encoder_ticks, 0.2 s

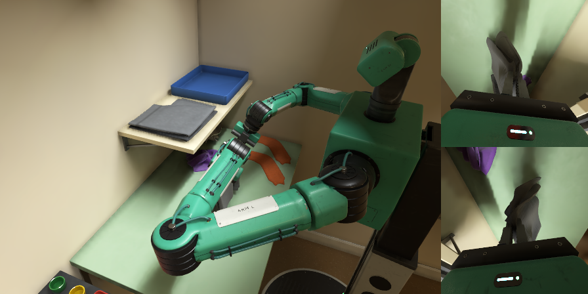R joints 73 37 -79 122 59 -79 -18, 529 -53 248, 37 27 -89, -90 -15 -41, 9. L joints 77 50 -86 134 55 -78 3, 493 139 248, 44 -18 -88, 90 16 41, 8. Torso joints 723. Base. Camera 63 836 953, 43 -71 -56, -85 -53 2
2882,2465,1144,3441,2716,1150,1848,9,2929,2614,1071,3572,2674,1158,2083,8,723,0,0,2048

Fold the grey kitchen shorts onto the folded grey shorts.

2906,2470,1165,3455,2752,1127,1850,5,2958,2606,1095,3583,2716,1130,2089,4,723,0,0,2048
